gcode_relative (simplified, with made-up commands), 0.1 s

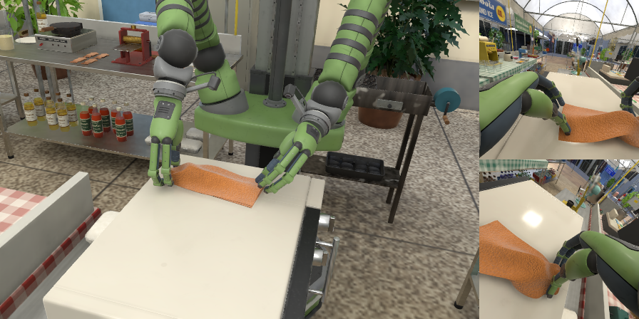R 733 -85 287, -5 0 -100, 100 4 -5, 45, tips 15 8 146, 23 68 144, 6 68 143. L 712 107 294, 43 -55 -71, -90 -35 -27, 40, tips 15 -13 146, 23 -68 144, 6 -68 144. Camera 1397 217 722, -85 -20 -48, -26 97 5

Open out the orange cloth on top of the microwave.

T1 G91 G1 X-0.5 Y-0.1 Z-0.2 A0.2 B-0.3 C0.0 S58.1
T1 M100 (thumb) 0.1 -2.7 -0.6
T1 M100 (index) 0.0 2.7 0.0
T1 M100 (middle) 0.0 2.7 0.1
T2 G91 G1 X0.0 Y0.0 Z0.0 A0.0 B0.0 C0.0 S41.7
